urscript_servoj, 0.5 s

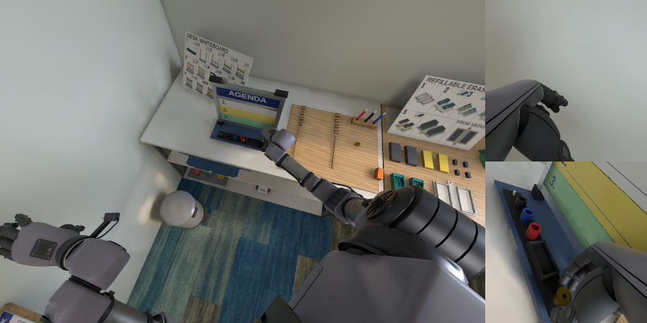R joints -4 21 88 3 -51 31, 450 -455 40, -2 -1 -100, 91 -41 -1, 34, tips 15 22 125, 23 70 126, 5 70 125, -11 41 64, -27 38 58. L joints 9 5 132 149 66 -149, 560 273 397, 64 28 -71, -57 -45 -69, 96, tips 15 12 123, 26 -105 124, 5 -106 125, -16 -106 122, -40 -102 103. Torso joints 579. Base. Camera 202 -42 869, 29 -28 -92, -70 -71 0
servoj([-0.0711, 0.3709, 1.5272, 0.0473, -0.8942, 0.5372]) # right
rq_move(166) # right
set_thumb([0.015, 0.022, 0.125]) # right
set_index([0.023, 0.070, 0.126]) # right
set_middle([0.005, 0.070, 0.125]) # right
set_ring([-0.011, 0.041, 0.064]) # right
set_little([-0.027, 0.038, 0.058]) # right
servoj([0.1531, 0.0787, 2.3004, 2.5999, 1.1573, -2.6015]) # left
rq_move(0) # left
set_thumb([0.015, 0.012, 0.123]) # left
set_index([0.026, -0.105, 0.124]) # left
set_middle([0.005, -0.106, 0.125]) # left
set_ring([-0.016, -0.106, 0.122]) # left
set_little([-0.040, -0.102, 0.103]) # left
set_torso([0.579])
set_base([0.000, 0.000, 0.0000])

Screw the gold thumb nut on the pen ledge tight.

servoj([-0.0215, 0.5949, 1.4687, 0.9492, -0.9065, -0.6108]) # right
rq_move(207) # right
set_thumb([0.015, 0.031, 0.125]) # right
set_index([0.022, 0.062, 0.126]) # right
set_middle([0.005, 0.062, 0.125]) # right
set_ring([-0.012, 0.040, 0.067]) # right
set_little([-0.027, 0.038, 0.060]) # right
servoj([0.1523, 0.0788, 2.3010, 2.5982, 1.1567, -2.6015]) # left
